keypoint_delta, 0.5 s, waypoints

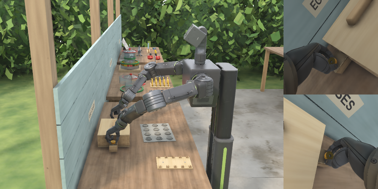R -175 821 1915, 1 100 -1, -95 1 31, 21, tips 13 23 104, 20 56 105, 4 57 104, -8 34 53, -17 33 47. L -164 821 1582, 2 100 -1, 96 -2 -27, 20, tips 17 -23 104, 19 -55 104, 5 -56 104, -8 -34 52, -17 -33 48. Base. Camera 882, 0 32 95, 100 0 0

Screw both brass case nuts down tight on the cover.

R500498499503501505490500499t499498500i501502500m501503500r500500501l499500500 L500499497504500506491499500t498504500i501498501m499499500r500500501l500500500 B500500500
